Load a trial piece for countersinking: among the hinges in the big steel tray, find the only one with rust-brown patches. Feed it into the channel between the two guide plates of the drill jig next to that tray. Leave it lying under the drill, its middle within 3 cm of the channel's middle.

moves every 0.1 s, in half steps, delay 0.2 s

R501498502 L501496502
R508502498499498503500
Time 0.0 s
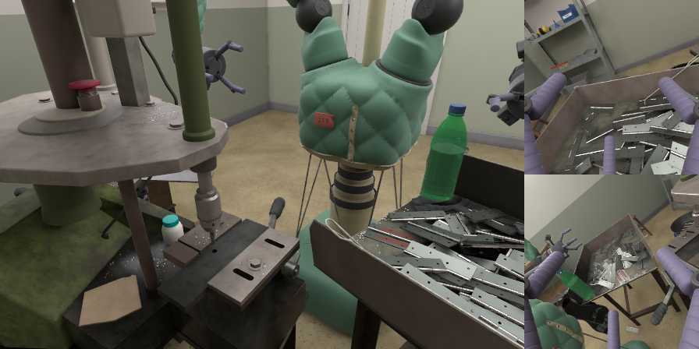C527 R482533447562507422421504439102e469452529 L611543378445507417417492555102e657452428

R520510491500494509500
R542526476503486517500
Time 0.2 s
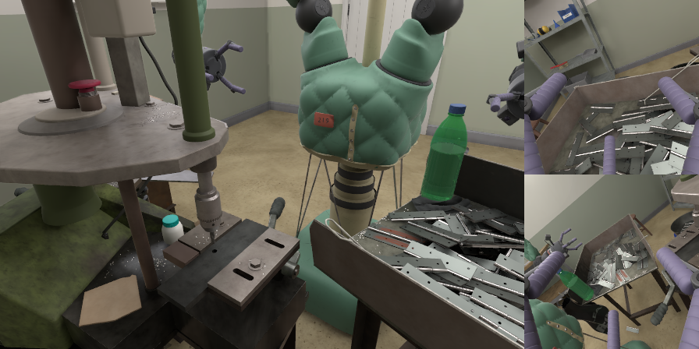C527 R482533447562507422421504438102e469452529 L611543378445507417417492555102e657452428

R565544461504478528497 L501498502
R584558450503470537500
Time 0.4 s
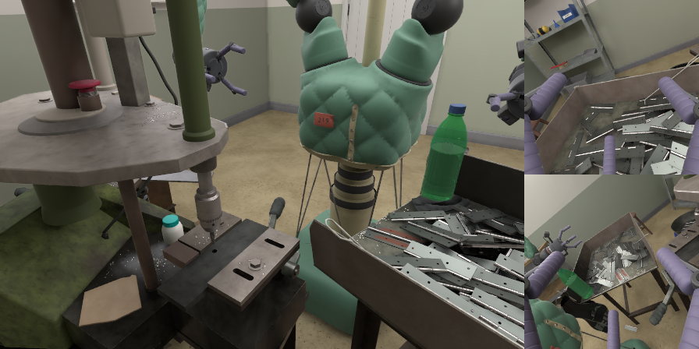C527 R484534446563509423422502437102e469453529 L611542379445507417417492555102e657452428

R595566444501466543489
R599570444499462547500
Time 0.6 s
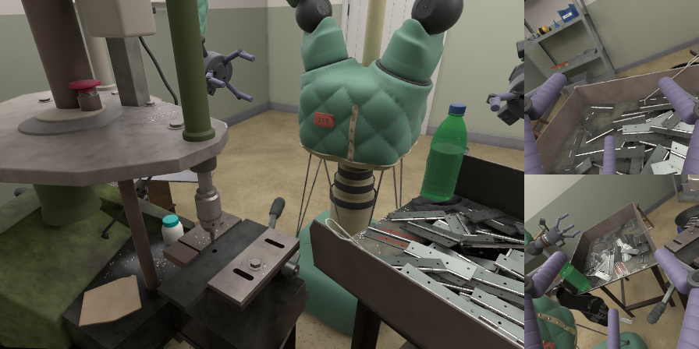C527 R489539442567515428427497431099e469453525 L611543379445507417417492555102e657452428

R601572443495460549479
R598572442494460550500
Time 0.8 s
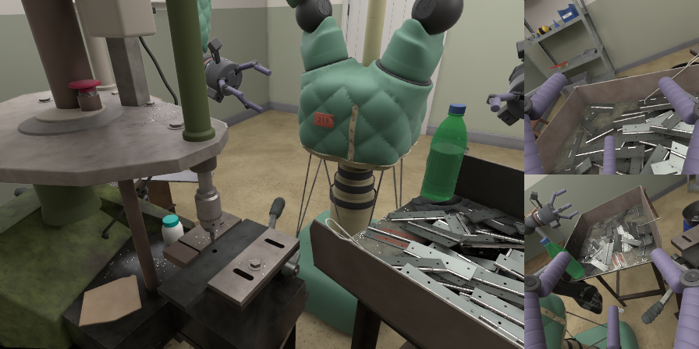C527 R498545437572525435436487424088e471454519 L611543378445507417417492555102e657452428

R596570441492460551473
R595570444489458550500
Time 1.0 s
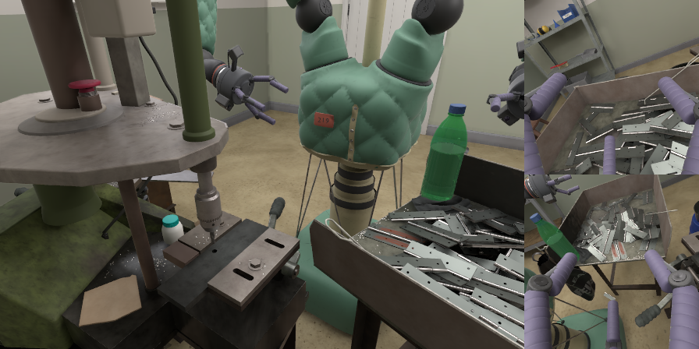C527 R507552432576535444449478417074e473455511 L611543378445507417417492555102e657452428

R593568445486458549474
R589568445484458548500
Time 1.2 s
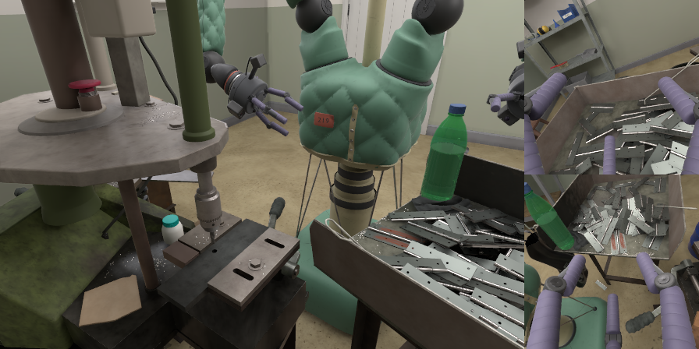C527 R515558426576545453464469412057e477456503 L611543378445507417417492555102e657452428

R587568446481458548481
R587568446478458547500
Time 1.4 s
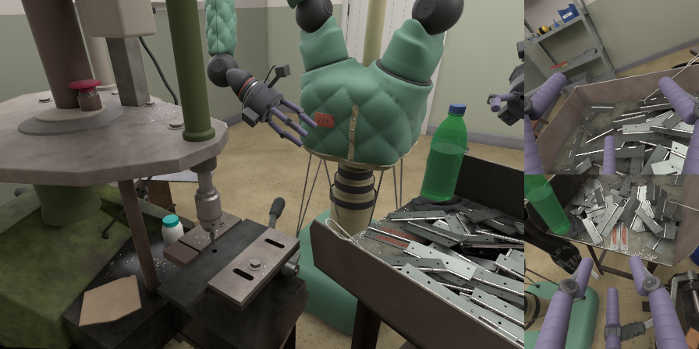C527 R524564421575554461481461410039e481458495 L611543378445507417417492555102e657452428

R587568446478460547493
R585568447475460546500
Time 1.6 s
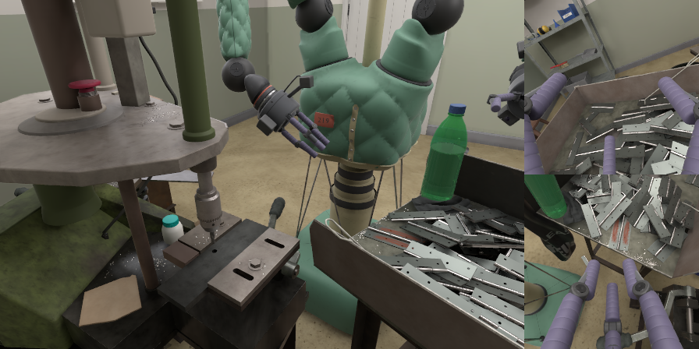C527 R532571416571562467499454411027e487460487 L611543378445507417417492555102e657452428

R585570447474460544500
R582570447472458544500
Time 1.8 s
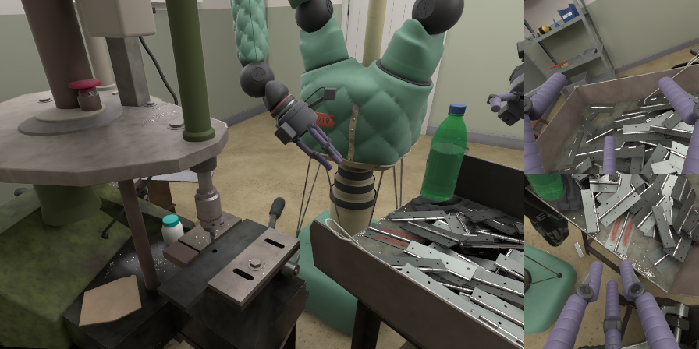C527 R539577412566570471517449416024e493462480 L611543378445507417417492555102e657452428

R581574445472460544500
R576572448473462541500
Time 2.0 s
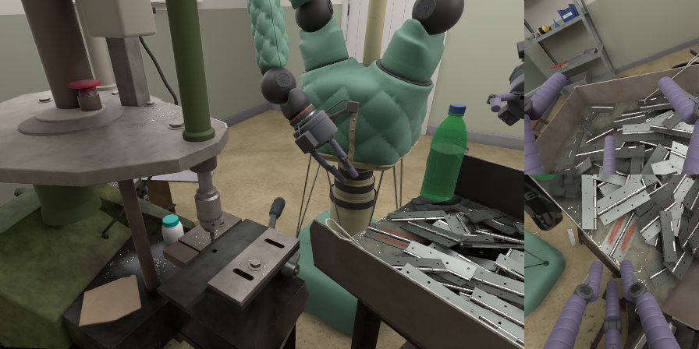C527 R547584407560576474534446423024e500464474 L611543378445507417417492555102e657452428

R570568453472466536500
R555554464477474529500
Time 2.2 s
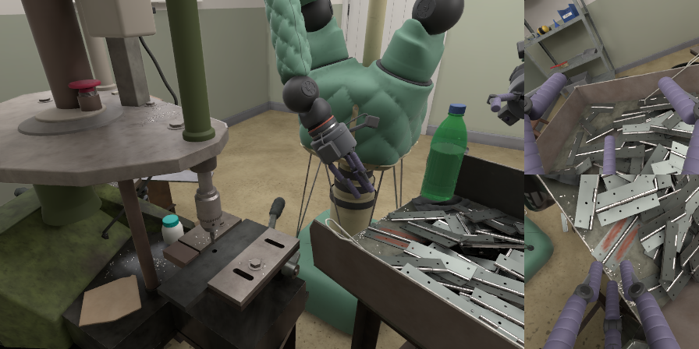C527 R554590402553581474551446433024e508468468 L611543378445507417417492555102e657452428

R537538477484482521500
R520522486491490512500
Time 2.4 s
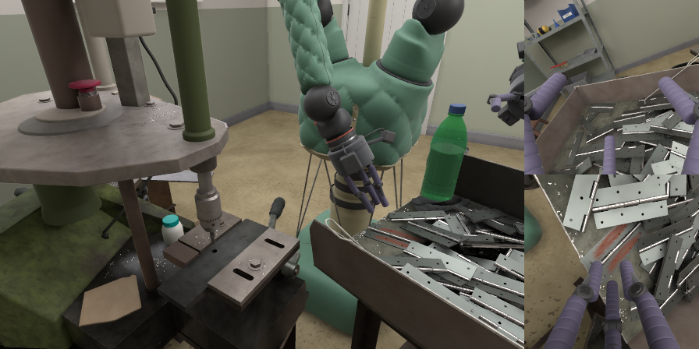C527 R560597398547584473563447444024e516473463 L611543378445507417417492555102e657452428

hold
hold
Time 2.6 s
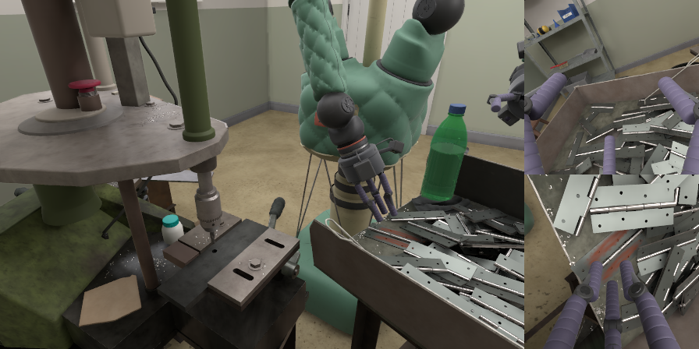C527 R564600396543586472569449449024e521476461 L611543378445507417417492555102e657451428

hold
hold
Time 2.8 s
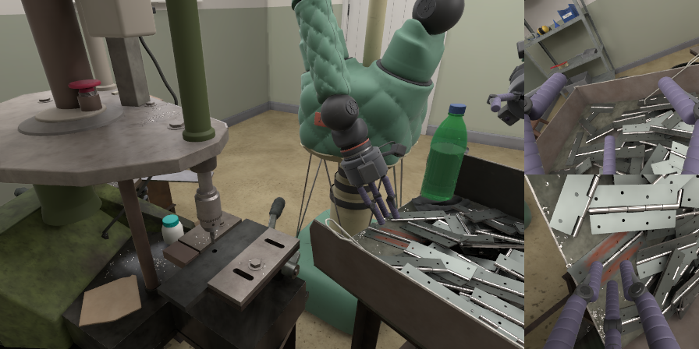C527 R564601395542586471571449451024e522477460 L611543378445507417417492555102e657451428

hold
R499496503
R498494504
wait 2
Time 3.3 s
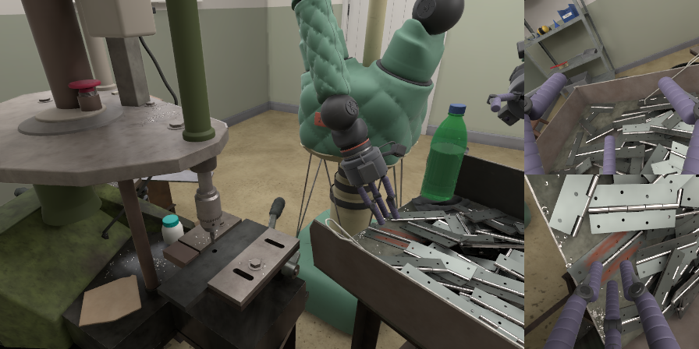C527 R564601395542586471570449451024e522477460 L611543378445507417417492555102e657452428

hold
R501498502
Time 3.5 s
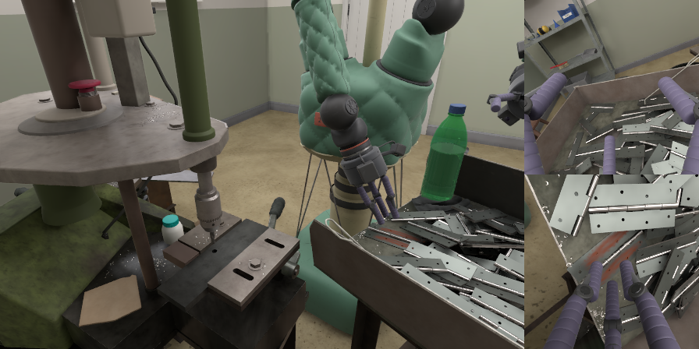C527 R564601395542586471570449451024e522477461 L611543378445507417417492555102e657452428

R503504498
R508514493497500499500
R507524492
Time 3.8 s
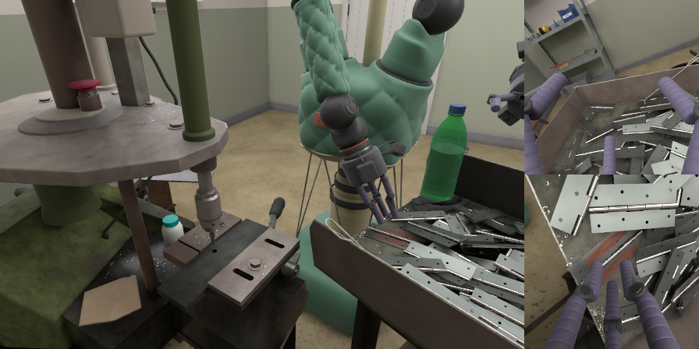C527 R564601395542586471570449451024e522477461 L611543378445507417417492555102e657452428

R506530494
R502528496500502500500
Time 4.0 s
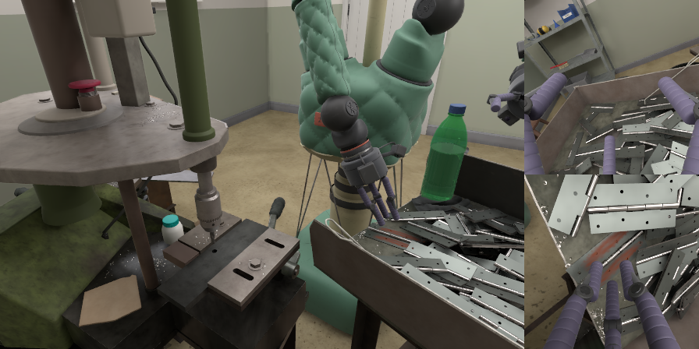C527 R564602394542586471570449451024e522478460 L611543378445507417417492555102e657452428

R502524499
R500514500
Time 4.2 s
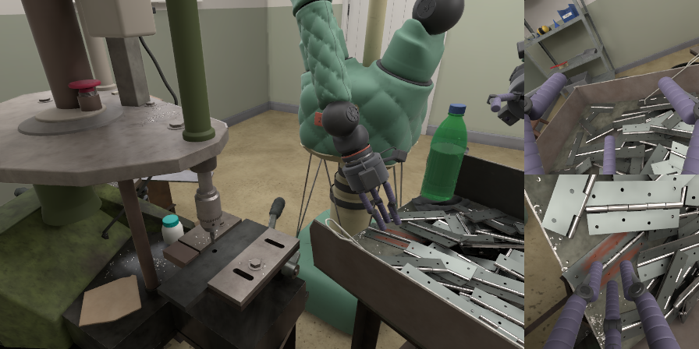C527 R565605394542586470570448451024e523481459 L611543378445507417417492555102e657452428

R501512502498500501476
R501508502
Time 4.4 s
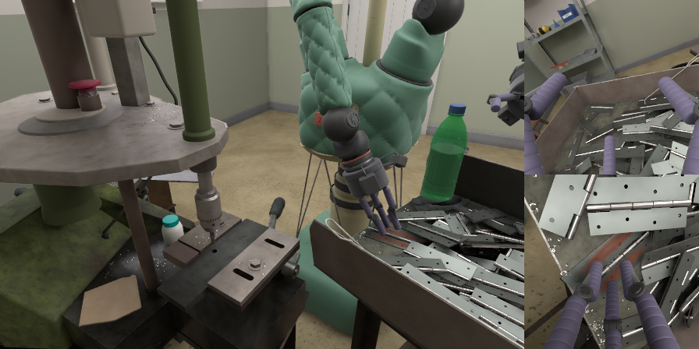C527 R565607393542586470570448451024e523483459 L611543378445507417417492555102e657451428

R501506502
hold
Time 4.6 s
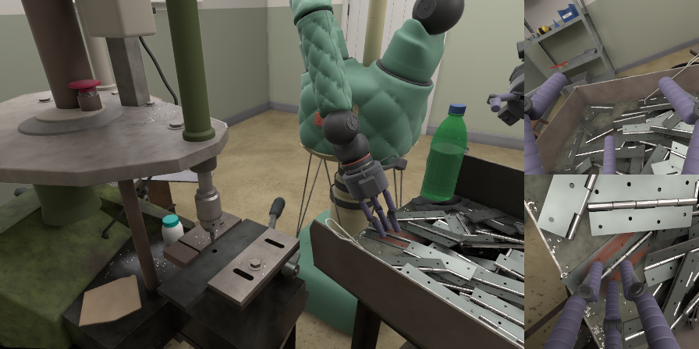C527 R565609393542586470570448451024e523484459 L611543378445507417417492555102e657451428

R500504504
hold
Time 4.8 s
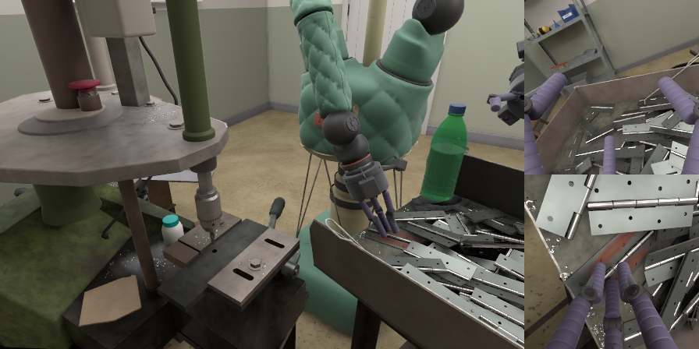C527 R565609393542586470570448451010e524485459 L611543379445507417417492555102e657452428

hold
hold
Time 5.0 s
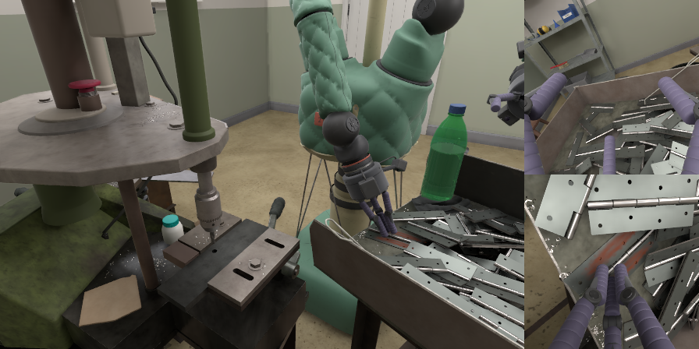C527 R565609393542586469570448451009e524485459 L611543378445507417417492555102e657452428

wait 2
R495498507
R488494511
R469494527
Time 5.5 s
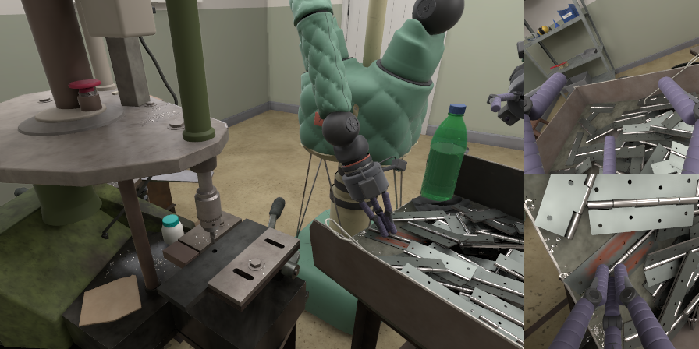C527 R565609393542585469570448451009e523485459 L611543378445507417417492555102e657452428

R451492539
R432490550500506500500
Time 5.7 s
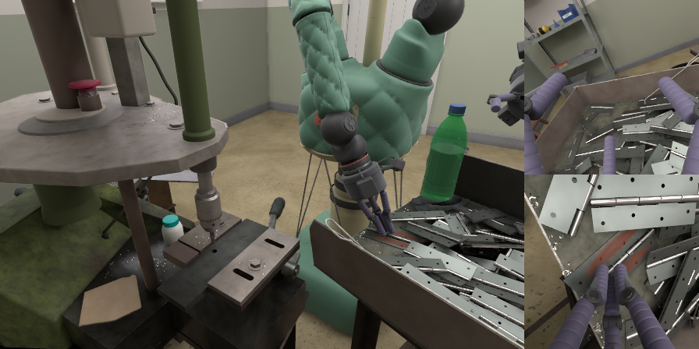C527 R564609394542586470570448451009e523485459 L611543378445507417417492555102e657452428

R421484556499516498500
R419472548500532500500
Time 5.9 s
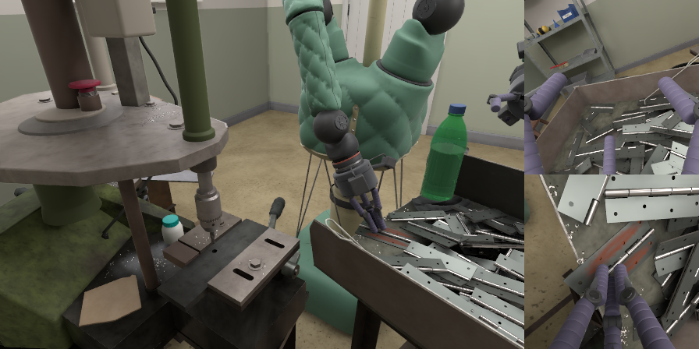C527 R559609397542586470570448451009e520484461 L611543378445507417417492555102e657452428

R423458539500548500500
R427446525500558500500
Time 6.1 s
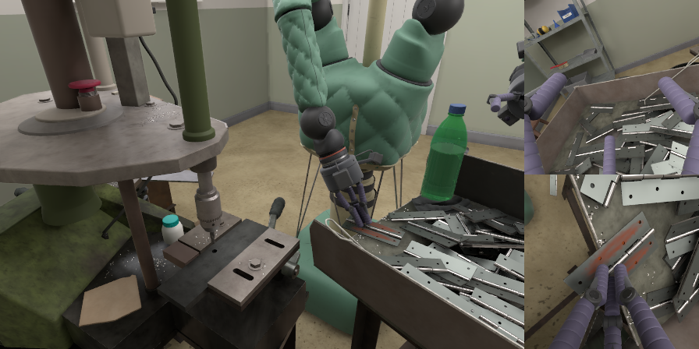C527 R552608402541585467567448447009e515482465 L611543378445507417417492555102e657451428

R430440519500562500500
R430438510500562500500
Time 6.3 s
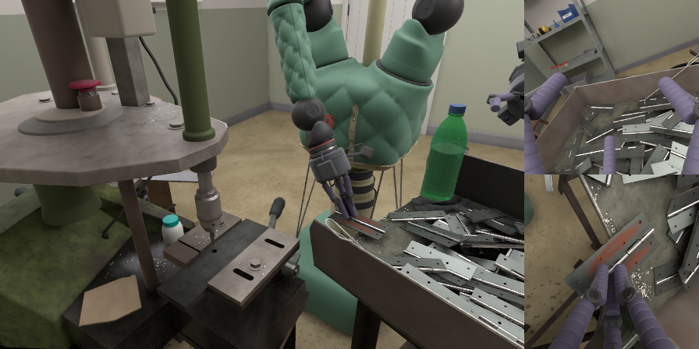C527 R545604405535585461558448438009e512479472 L611543378445507417417492555102e657452428

R431438504500562500500
R430438498499562498500
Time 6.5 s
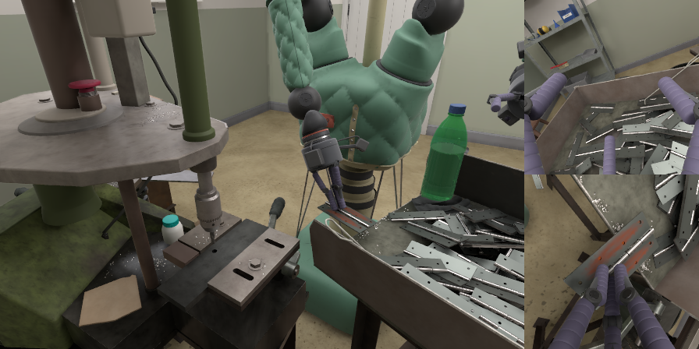C527 R539599406527585455545448428009e512475479 L611543378445507417417492555102e657452428

R428440495497562499500
R425446489497562499500
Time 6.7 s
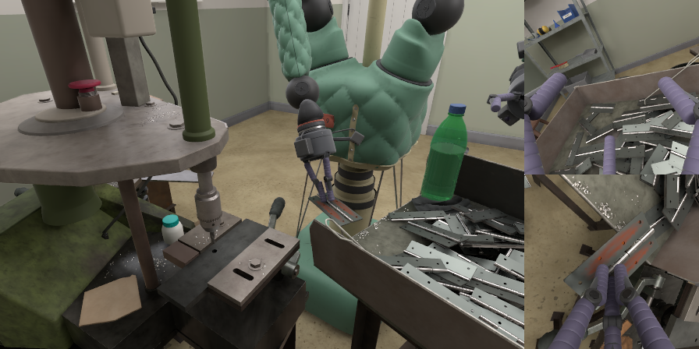C527 R533594406518585451531448420009e512472485 L611543378445507417417492555102e657452428

R423454482498562501500
R420466472500562500500
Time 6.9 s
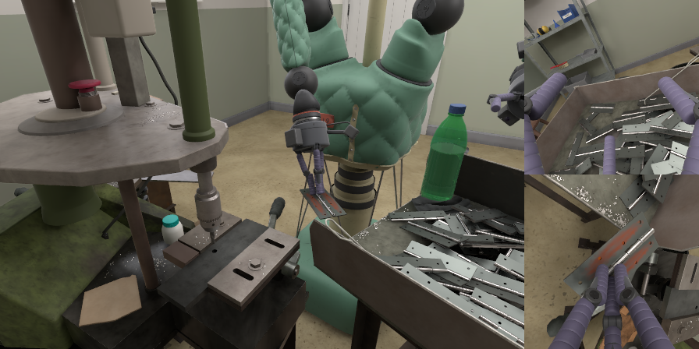C527 R526589405509585448515447417009e513469490 L611543378445507417417492555102e657452428

R420478465500562500500e506510485
R422490459500562500500
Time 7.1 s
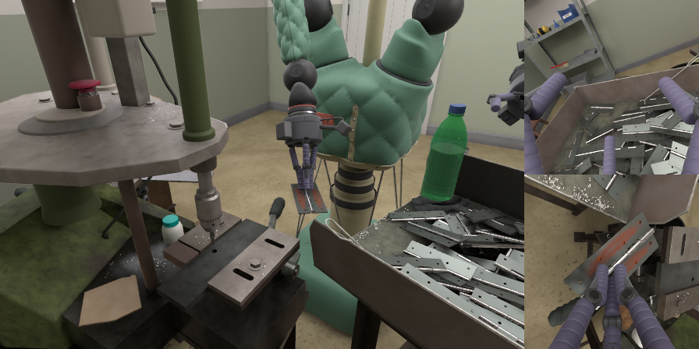C527 R520585403499585447499447415009e514468493 L611543378445507417417492555102e657452428

R426498455498560501500
R435504454498556501500
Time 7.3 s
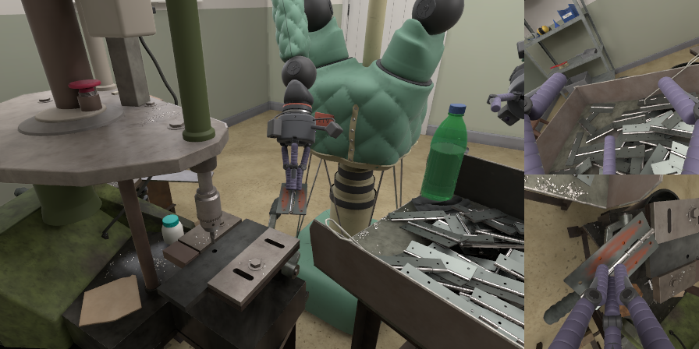C527 R513584400489585448483447417009e514467491 L611543378445507417417492555102e657452428

R448510456498550501500
R462508466498538501500
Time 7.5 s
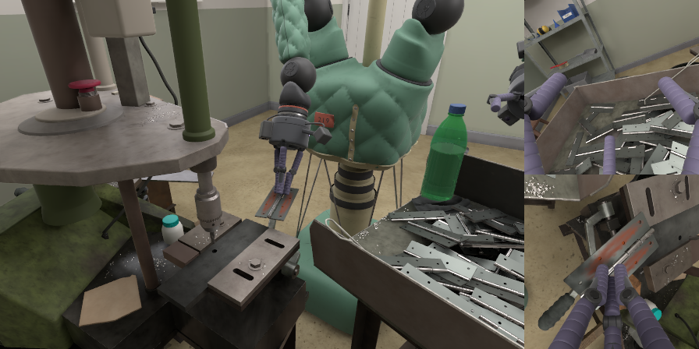C527 R506584396480585451468447421009e515470489 L611543378445507417417492555102e657452428

R477506476498524501500
R489500488498512501500
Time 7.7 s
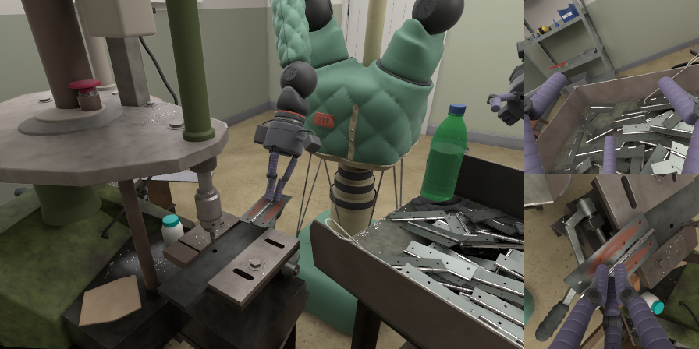C527 R502586392473585455456447427009e515473485 L611543378445507417417492555102e657452428

hold
hold
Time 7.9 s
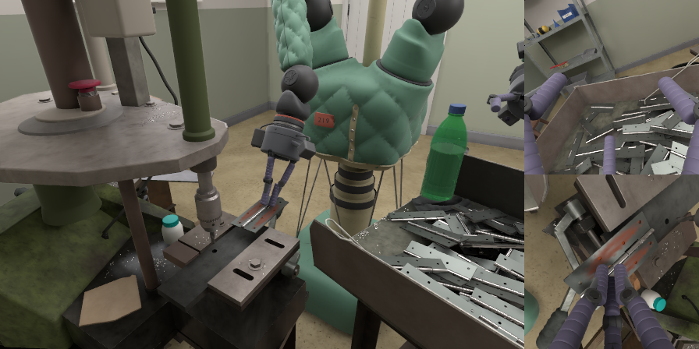C527 R500586390470585456452447430009e516476482 L611543378445507417417492555102e657452428

hold
hold
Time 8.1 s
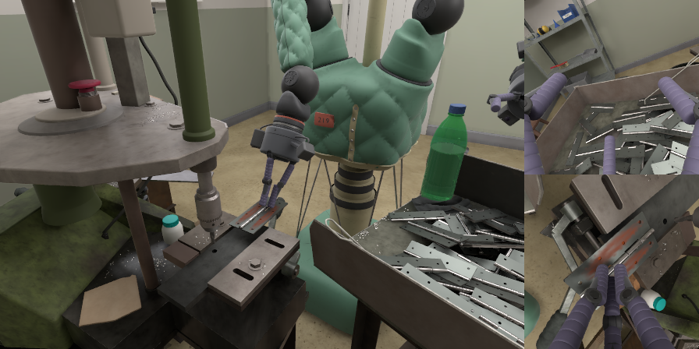C527 R500586389469585457451447431009e516476481 L611543378445507417417492555102e657452428

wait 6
R497502499500502500500
R493508495
R484516484499504498500
R477518472
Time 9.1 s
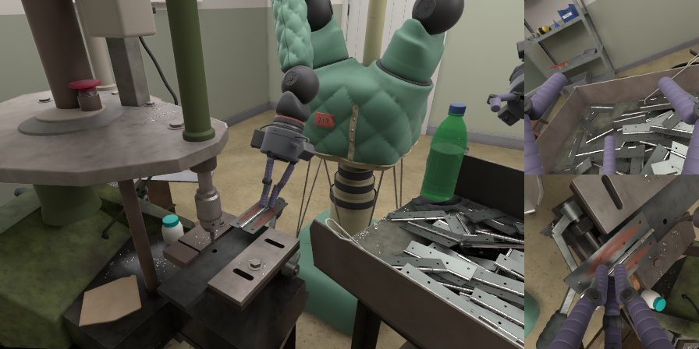C527 R500587389469585457451447431009e516477481 L611543378445507417417492555102e657452428

R467514459500502500500
R462508448
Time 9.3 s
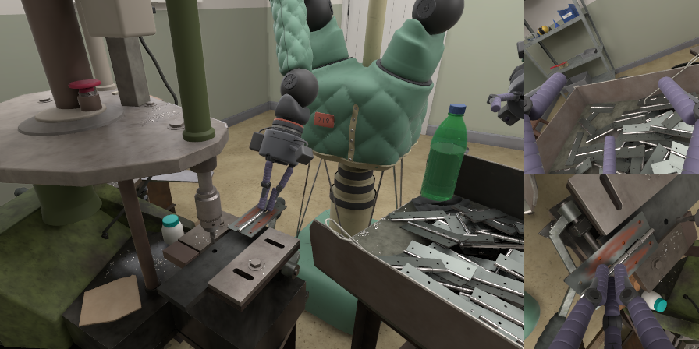C527 R498588388469585457450447431009e515478479 L611543378445507417417492555102e657452428

R456500442500500500500
R455498441e482530460
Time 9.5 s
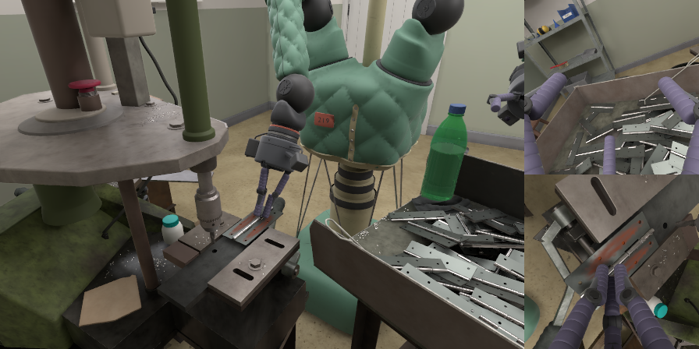C527 R496590384469585457449447432009e514481476 L611543378445507417417492555102e657452428

R456496442e486536462
R459498447
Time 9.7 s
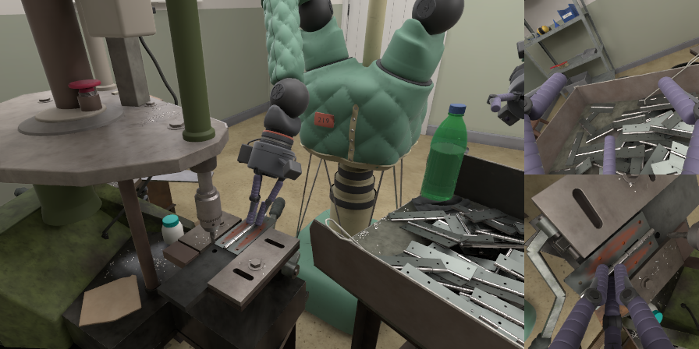C527 R492591379469585458449448432009e513483472 L611543378445507417417492555102e657452428

R468498460
R478500473
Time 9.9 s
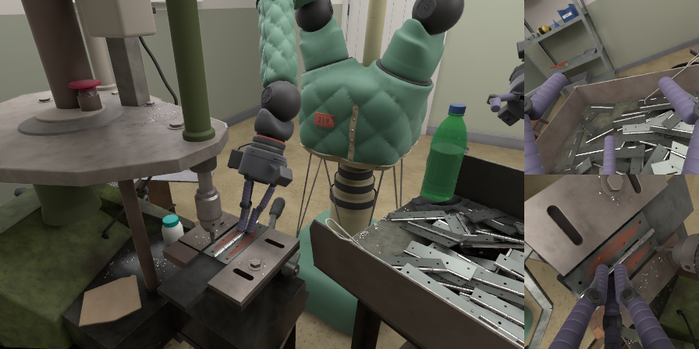C527 R488591374469585458449448432009e511485469 L611543378445507417417492555102e657452428

hold
hold
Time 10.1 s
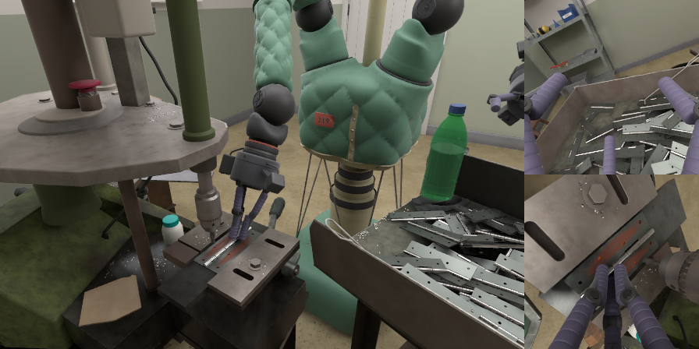C527 R485591369469585458449448432009e510488466 L611543378445507417417492555102e657451428

hold
hold
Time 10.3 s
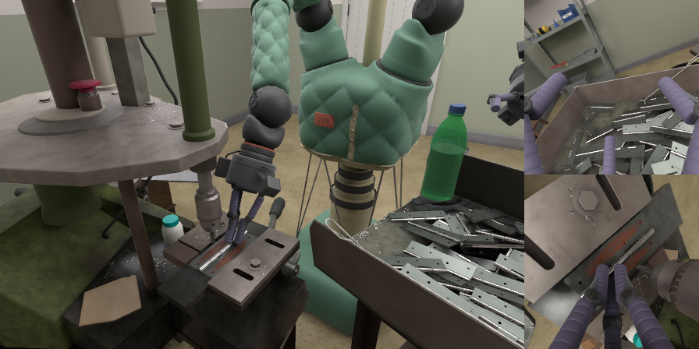C527 R484592368469585458449448432009e510489465 L611543378445507417417492555102e657451428

hold
R501496502500500500514
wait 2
